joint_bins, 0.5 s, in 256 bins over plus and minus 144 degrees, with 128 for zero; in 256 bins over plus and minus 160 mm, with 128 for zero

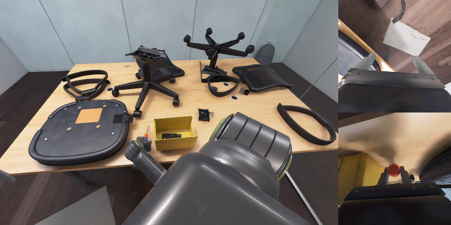R joints 2 -9 98 -41 -73 53, 487 -290 55, 40 -51 -76, 78 62 0, 31. L joints 49 11 68 14 -116 8, 641 235 224, 0 0 -100, 0 100 0, 110. Torso joints 783. Camera 108 -61 745, 44 -53 -72, -76 -65 0

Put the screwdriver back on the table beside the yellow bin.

123 128 126 126 140 128 68 128 128 128 128 128 128 255 128
